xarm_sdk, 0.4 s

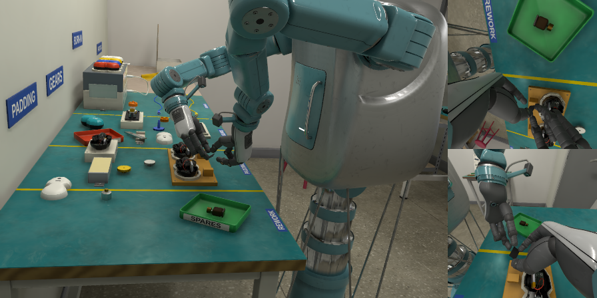R 363 -56 92, -62 2 -78, 25 95 -18, 10, tips 15 29 124, 15 65 126, 6 44 74. L 336 -29 95, 49 -74 -46, 56 -13 82, 5, tips 15 -32 125, 15 -61 125, 6 -44 74. Base. Camera 528 940 431, -20 -93 -31, -98 18 9
right.set_servo_cartesian([363.0, -56.2, 92.5, -167.3, -36.6, 157.5])
right.set_gripper_position(93)
right.move_thumb(15.3, 29.2, 124.4)
right.move_index(15.2, 65.3, 125.8)
right.move_middle(6.4, 43.9, 74.1)
left.set_servo_cartesian([336.5, -29.4, 95.5, 119.2, 20.8, 44.5])
left.set_gripper_position(48)
left.move_thumb(15.2, -32.1, 124.8)
left.move_index(15.5, -61.2, 125.3)
left.move_middle(6.0, -43.8, 74.5)
base.move(0.0, 0.0, 0.0)

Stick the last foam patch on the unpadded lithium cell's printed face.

right.set_servo_cartesian([363.2, -56.3, 92.3, -167.2, -36.6, 157.5])
right.move_thumb(15.1, 29.5, 124.8)
right.move_index(15.1, 65.1, 125.8)
right.move_middle(6.3, 44.1, 73.4)
left.set_servo_cartesian([342.5, -37.1, 91.7, 119.8, 22.9, 43.5])
left.set_gripper_position(49)
left.move_thumb(15.2, -32.2, 125.0)
left.move_index(15.7, -61.5, 125.2)
left.move_middle(5.9, -43.7, 74.6)
base.move(0.1, 0.0, 0.0)
